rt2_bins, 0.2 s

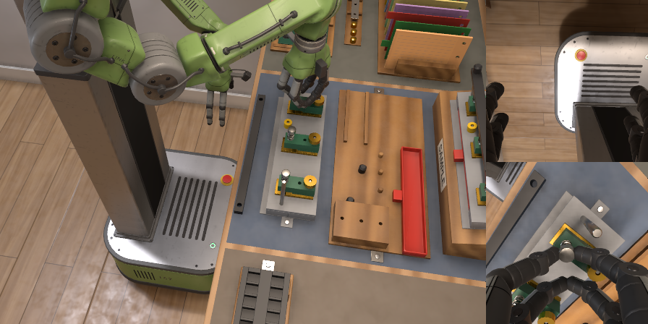R 362 -34 907, 0 0 -100, 76 65 0, 11, tips 18 -13 146, 18 14 146, -18 5 146, -18 -5 145. L 126 180 602, 0 0 -100, 0 -100 0, 126, tips 18 74 147, 18 -74 147, -18 -74 147, -18 74 147. Base. Camera 357 -750 1692, -10 55 -83, 99 17 -1

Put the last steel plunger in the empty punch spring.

0 128 128 128 128 128 128 230 128 122 130 128 135 130 128 135 131 128 121 131 128 128 128 128 128 128 0 128 128 128 128 128 128 128 128 128 128 128 128 128 128 128
